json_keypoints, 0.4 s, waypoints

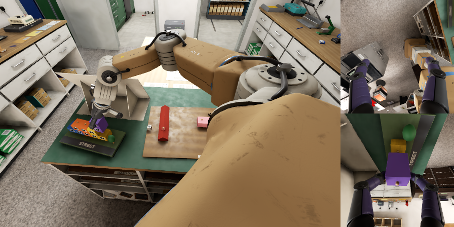R 558 -216 154, 47 17 -87, -33 94 0, 42, tips 0 -29 146, 0 30 146. L 383 427 629, 0 0 -100, 0 -100 0, 126, tips 0 75 146, 0 -74 147. Base. Head -56 49. Camera 61 -65 665, 37 -55 -75, -83 -56 0
{"right": {"points": [502.1, -236.2, 258.1, 568.5, -245.6, 153.9, 548.1, -187.2, 154.0], "thumb": [0.0, -28.9, 146.1], "index": [0.0, 29.6, 146.3]}, "left": {"points": [382.4, 426.8, 749.2, 382.5, 353.6, 629.3, 382.5, 499.7, 629.1], "thumb": [0.0, 74.6, 146.0], "index": [0.0, -74.1, 146.5]}, "base": [0.0, 0.0, 0.000], "head": [-0.974, 0.848]}

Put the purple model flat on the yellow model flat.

{"right": {"points": [505.6, -236.4, 224.5, 569.6, -238.3, 120.3, 553.7, -193.7, 120.5], "thumb": [0.0, -11.2, 141.0], "index": [0.0, 3.8, 138.3]}, "left": {"points": [382.4, 426.7, 749.3, 382.4, 353.6, 629.3, 382.4, 499.7, 629.3]}, "base": [0.2, -0.1, 0.000]}
